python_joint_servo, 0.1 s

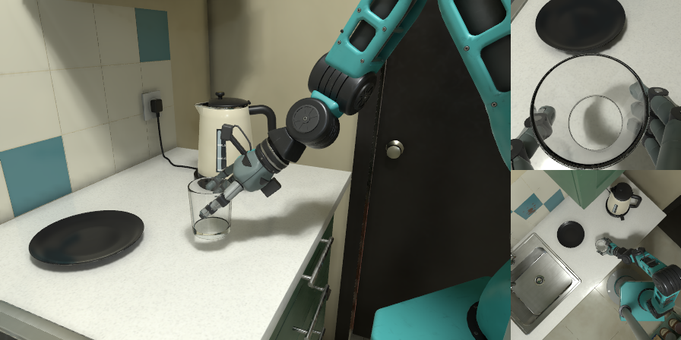R joints -28 26 133 -26 -20 58, 393 341 93, 37 66 -65, 87 -49 -1, 71, tips 0 -46 122, 19 37 123, 0 40 123, -19 36 123. Camera -192 488 373, 87 -34 -34, -36 -93 1
arm.servo_j([-0.483, 0.446, 2.313, -0.460, -0.351, 1.004])
arm.gripper.move(0.071)
arm.move_thumb(0.000, -0.046, 0.122)
arm.move_index(0.019, 0.037, 0.123)
arm.move_middle(0.000, 0.040, 0.123)
arm.move_ring(-0.019, 0.036, 0.123)

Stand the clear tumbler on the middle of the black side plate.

arm.servo_j([-0.574, 0.471, 2.154, -0.386, -0.260, 1.133])
arm.gripper.move(0.056)
arm.move_thumb(0.000, -0.026, 0.121)
arm.move_index(0.019, 0.025, 0.122)
arm.move_middle(0.000, 0.028, 0.123)
arm.move_ring(-0.019, 0.025, 0.122)
